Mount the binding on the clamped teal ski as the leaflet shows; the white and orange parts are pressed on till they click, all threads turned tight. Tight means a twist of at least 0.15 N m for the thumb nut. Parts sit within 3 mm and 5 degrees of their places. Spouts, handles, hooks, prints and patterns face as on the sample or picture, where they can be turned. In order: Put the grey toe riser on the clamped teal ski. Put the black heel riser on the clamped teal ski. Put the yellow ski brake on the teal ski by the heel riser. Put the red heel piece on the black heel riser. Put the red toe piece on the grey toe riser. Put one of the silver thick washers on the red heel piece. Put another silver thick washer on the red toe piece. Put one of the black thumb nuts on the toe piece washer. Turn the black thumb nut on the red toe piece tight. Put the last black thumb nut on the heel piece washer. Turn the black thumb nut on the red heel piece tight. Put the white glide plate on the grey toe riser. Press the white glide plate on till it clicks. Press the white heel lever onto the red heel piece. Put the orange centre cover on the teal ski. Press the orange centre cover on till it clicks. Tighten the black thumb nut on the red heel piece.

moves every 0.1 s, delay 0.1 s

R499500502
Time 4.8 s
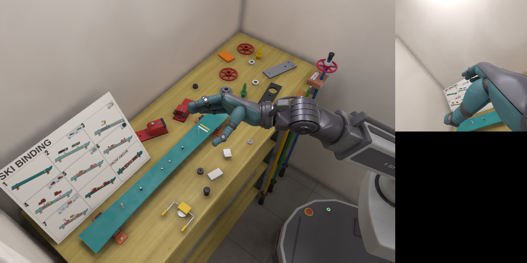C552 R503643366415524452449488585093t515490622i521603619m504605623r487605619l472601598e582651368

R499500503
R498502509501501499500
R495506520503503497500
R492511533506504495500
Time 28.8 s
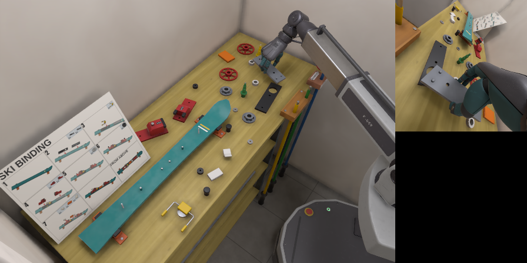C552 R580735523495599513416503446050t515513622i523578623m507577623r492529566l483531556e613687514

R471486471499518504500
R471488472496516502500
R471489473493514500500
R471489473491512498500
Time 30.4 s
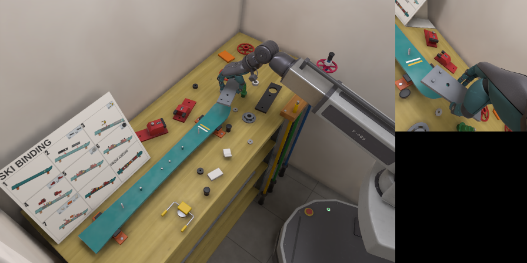C552 R531722474500600500409500542049t515513622i524577623m506577623r492528564l483531556e578676452

R476510477500516500500
R480512481500513500500
R487511487500508500500
R492509493500505500500
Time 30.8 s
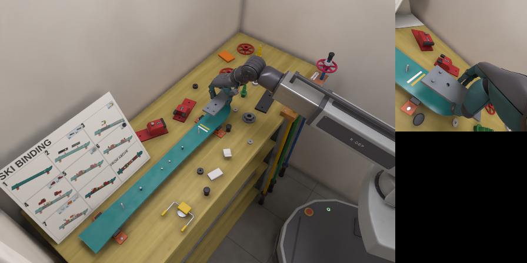C552 R521726464500600500420500561049t515513622i524577623m506577623r492528564l483531556e567680438

R497506497
R499502499
hold
hold
R500500501
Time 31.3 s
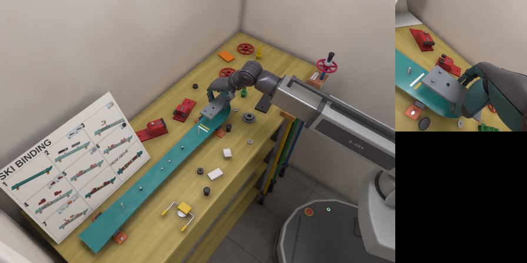C552 R520728463500600500422500563049t515513622i524577623m506577623r492528564l483531556e565682435

hold
R500500502
R501500502
hold
hold
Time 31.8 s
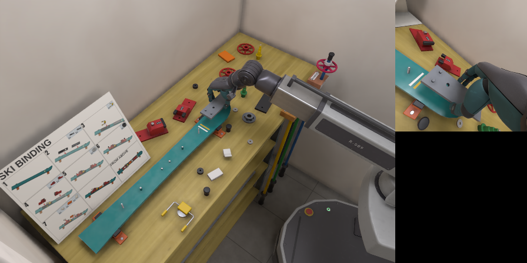C552 R520728463500600500422500563049t515513622i524577623m506577623r492528564l483531556e565682436

hold
B501503500
B504513500
B508527500
B512540500
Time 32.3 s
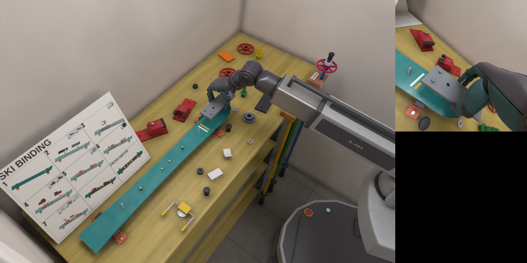C552 R520728462500600500422500563049t515513622i524577623m506577623r492528564l483531556e564682434

B515549500
B517554501
B518556501
B517555500
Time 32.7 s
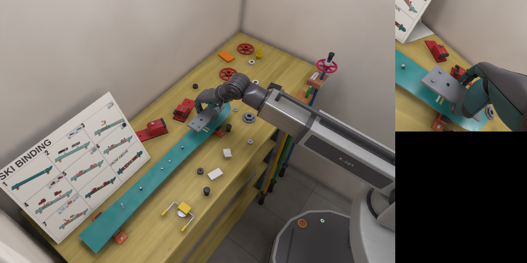C552 R506728445500600500422500563049t515513622i524577623m506577623r492528564l483531556e551682417

B515549500
B512540500
B509528500
B505514500
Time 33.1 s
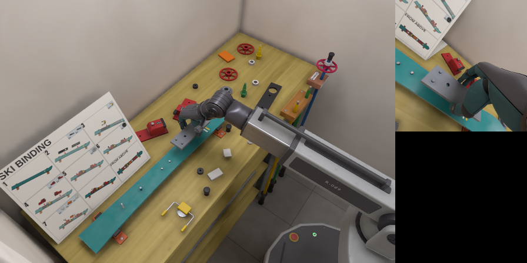C552 R492728426500600500422500563049t515513622i524577623m506577623r492528564l483531556e537682399

hold
R501500502
hold
hold
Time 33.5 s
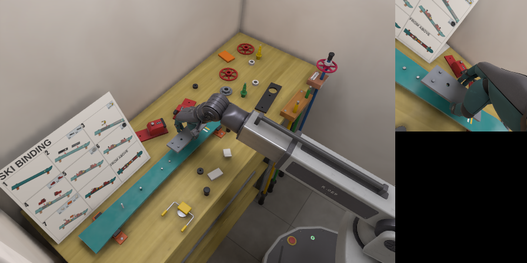C552 R490728424500600500422500563049t515513622i524577623m506577623r492528564l483531556e535682397

hold
hold
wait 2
Rt501513498m500490498
hold
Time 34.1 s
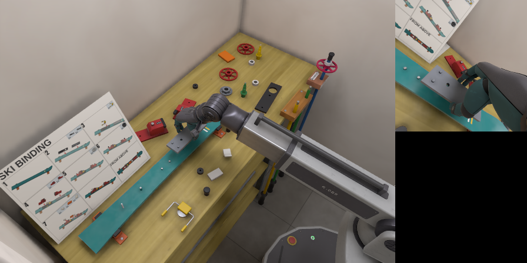C552 R490728424500600500422500563049t515513622i524577623m506577623r492528564l483531556e535682396

hold
R500504501
R500508502501500499500
R501509502
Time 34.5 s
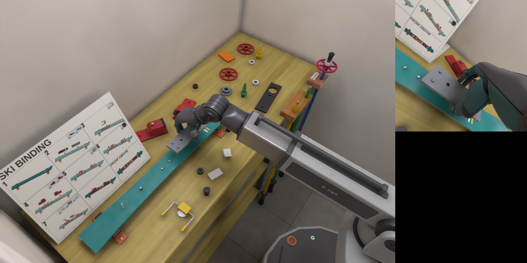C552 R490730424501600501422500563049t515513622i524577623m506577623r492528564l483531556e535683397

R501508501501500499500
R500505501
hold
hold
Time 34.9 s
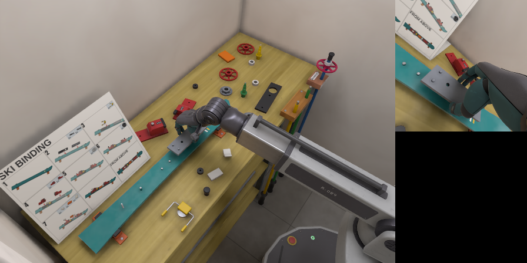C552 R490732425501600501422500563049t515513622i524577623m506577623r492528564l483531556e535685396

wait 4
R500503501
R500507501499499499500
R500508501
R500506501
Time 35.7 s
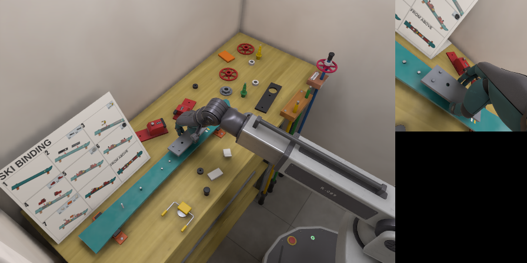C552 R490734425502600501422501562049t515513622i524577623m506577623r492528564l483531556e535686397

hold
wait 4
R499500500
hold
hold
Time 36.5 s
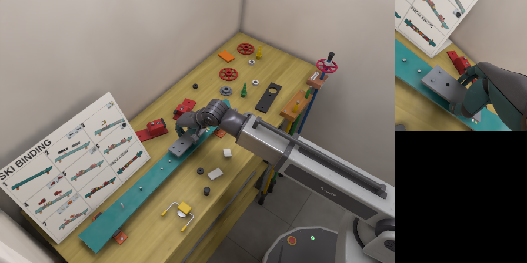C552 R490735425502600501422501562049t515513622i524577623m506577623r492528564l483531556e535687397

R500500500
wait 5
R500501501
R500503501501500500500
R499504501
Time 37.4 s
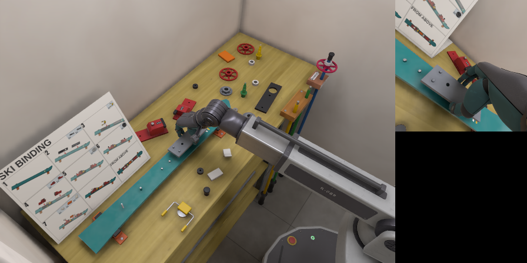C552 R491735425502600501422501562049t515513622i524577623m506577623r492528564l483531556e535688397

R499505500
R500505500
R500505501
R500505501
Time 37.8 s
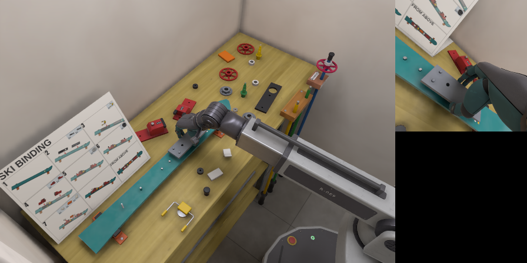C552 R490737425502600502422501562049t515513622i524577623m506577623r492528564l483531556e535689396

R500505501
R500505500
R499504500
R499504500
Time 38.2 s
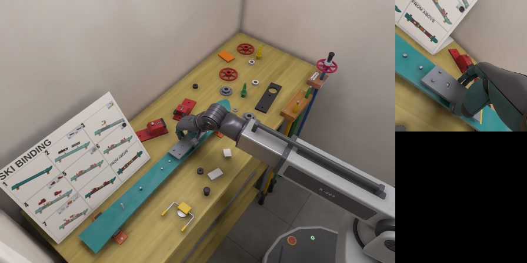C552 R490740425502600502422501562049t515513622i524577623m506577623r492528564l483531556e535692396

R500505501
R500505501
R500505501
R500504500
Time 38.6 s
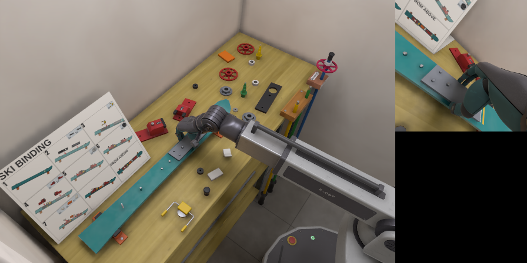C552 R490742425502600502422501562049t515513622i524577623m506577623r492528564l483531556e535693396

R500500500
hold
hold
hold
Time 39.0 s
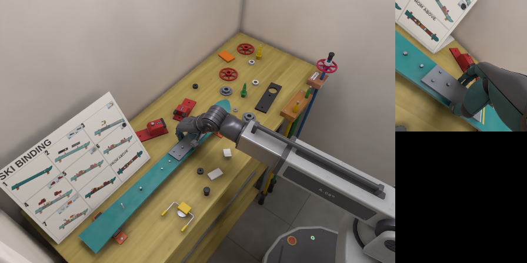C552 R491742425502600502422501562049t515513622i524577623m506577623r492528564l483531556e535693396

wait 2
R499501501t499510499i499495500m500493498
Rt500503500i500498500m500498500r500500499
Rt500499500i500501500m500501500r500500499
Rr499500500
R500500500i500501500m500501500r499500500
R500499500t500499500i500501500m500501500r500500499
R500497501t500497500i500503500m500503500r500500499
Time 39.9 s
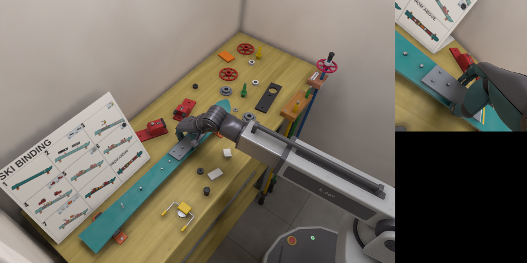C552 R491742425502600502422501562053t515511623i524579623m506579623r491528565l483531556e535693396

R501493502500500501500t500494499i500507500m500508500r500500503l500500503
R505486504502500503500t500493499i500510500m500510500r500501506l500500508
R511480508504499506500t500492500i500511499m500511500l500500506
R521477515507499510500t500493500i500509499m500510500l500501509
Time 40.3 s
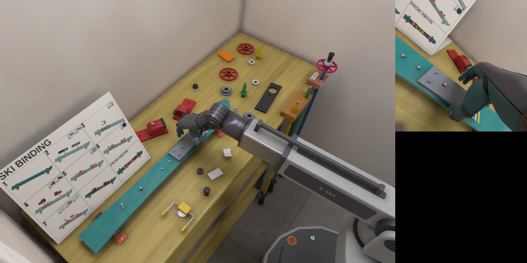C552 R493736426498600505421495562071t515503622i524590623m506589623r492529571l483530562e539689396

R530478521509499513500t500496500r500501503
R537482527510499512500r500501503
R541487531510498510500r500501503l500502504
R543491532509498508500r500501503l500501502
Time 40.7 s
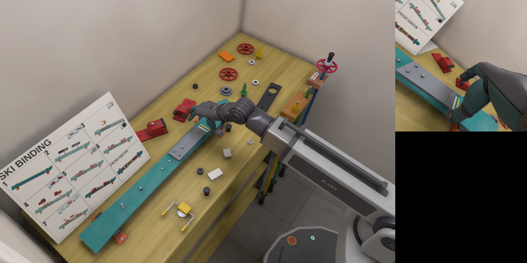C552 R508727438480596518423473557081t515499622i524595622m506596623r492530575l482531567e560690400

R543494532508499505500r499501503l500501502
R542497533507499502500l500501502
R542499534506499500500
R542500534504499498500
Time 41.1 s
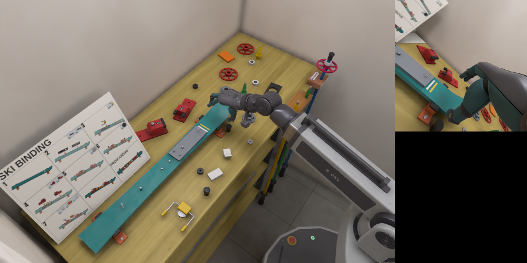C552 R527725452475593528423463552081t515499622i524595622m506596623r491532578l482533570e578692407

R542501533503499497500
R542502533504499497500
R541504533504499497500
R541506534501499496500
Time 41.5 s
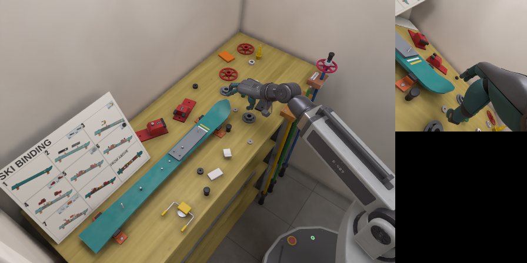C552 R543726465477592532421463549081t515499622i524595622m506596623r491532578l482533570e589692415

R541508534499499494500
R540510534495499492500
R539513534492499491500
R537517533489499491500
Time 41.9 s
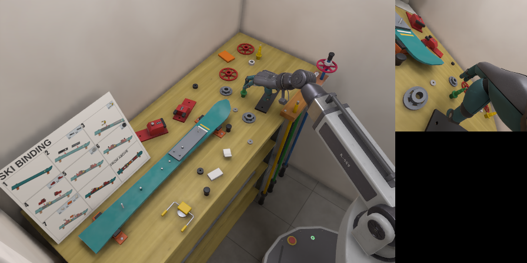C552 R564731481486596526417475549081t515499622i524595622m506596623r491532578l482533570e604691434

R534521531486499491500
R528523526486499491500
R521524520488499493500
R513520513491500495500
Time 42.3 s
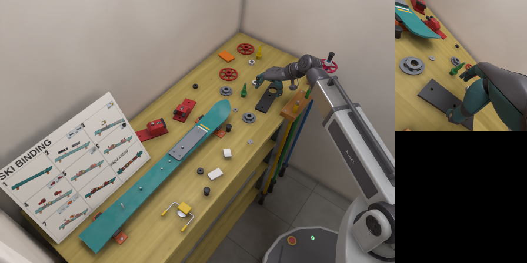C552 R578741492497600506414495550081t515499622i524595622m506596623r491532578l482533570e610694453

R506514507494500497500
R501506502497500498500
hold
hold
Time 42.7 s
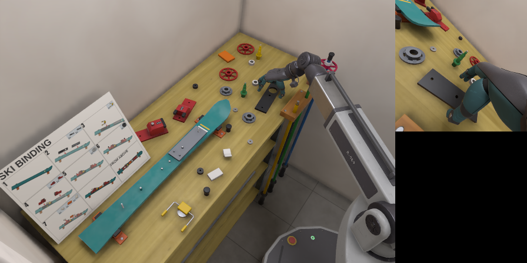C552 R580744493500600500414500551081t515499622i524595622m506596623r491532578l482533570e611696458

R499500500
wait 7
R498500500
hold
hold
hold
R499503499t500503500i500497501m500497500
R499507499t500505500i500495501m500496500
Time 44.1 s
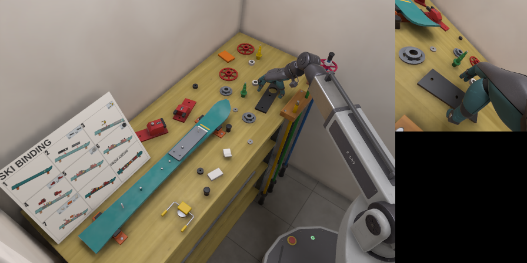C552 R580744493500600500414500551081t515499622i524595622m506596623r491532578l482533570e610695458

R498511500t500505500i500495501m500496500
R498513500t500504500i500495501m500496500
R498512500500501500500t500504500i500495500m500496500
R499510500i500496500m500496500
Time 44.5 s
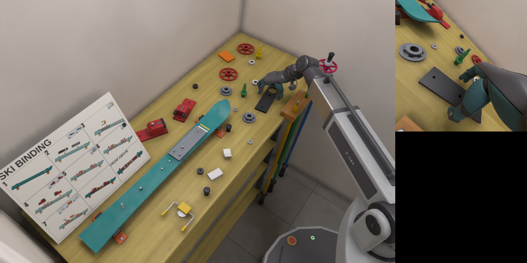C552 R579749493500600500414500551070t515505622i524588623m506591623r491532578l482533570e610700458

R499507500t500503500i500496500m500495500
R499504500t500503500i500495500m500495500
Rt500503500i500495500m500495500
Rt500504500i500495500m500495500
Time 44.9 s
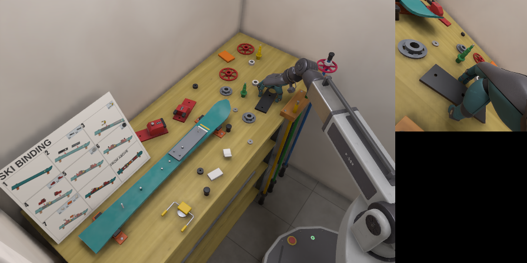C552 R579752493500600500414500552063t515507622i524583623m506586623r491532578l482533570e610701458

Rt500505500i500495500m500495500
Rt500505500i500495500m500495500
Rt500505500i500495500m500494500
Rt500504500i500499500m500494500
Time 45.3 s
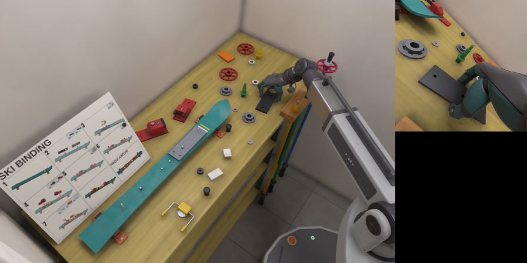C552 R579752493500600500414500552055t515510622i524578623m506582623r491532578l482533570e610701458

Rt500501500m500494500
R499502500m500494500
Rt500505499i500497500m500498499
Rt500510499i499495500m500496499r500499497l501499499
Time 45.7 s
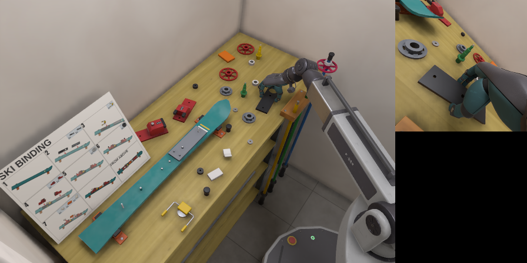C552 R579751493500600500414500552052t515510622i524577623m506577623r491532578l482533570e610701458

Rt501515498i499493499m500494498r501499496l501499496
Ri499492499m500493498r501499496l502499496
Rt501515497m500492498r500499496l502500496
Rr500499496l502500496
Rr500499496l501499496
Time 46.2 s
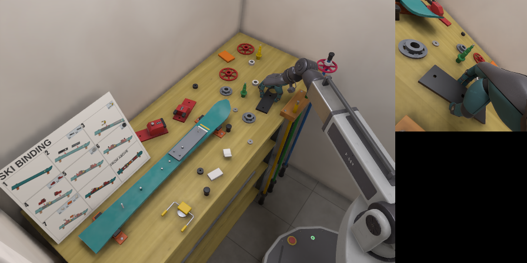C552 R579751493501600500414501552050t515512622i524577623m506577623r492530574l483532566e610701458

R498500500t500514498r500499496l501499496
R498497500r500499496l500499496
R497489498i499491499r500499496
R495481496r500499496l500500498
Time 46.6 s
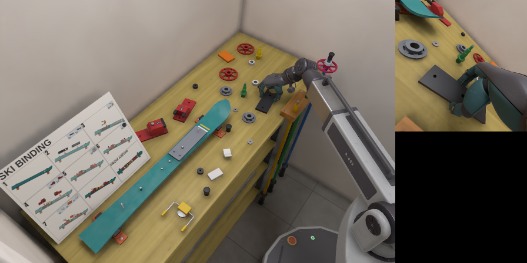C552 R579751493500600500414500551050t515512623i524577623m507577623r492529570l484531560e610701458

R490474490r500500496l500501498
R483470484
R475470478500501500500i500492499r500500497
R469473472
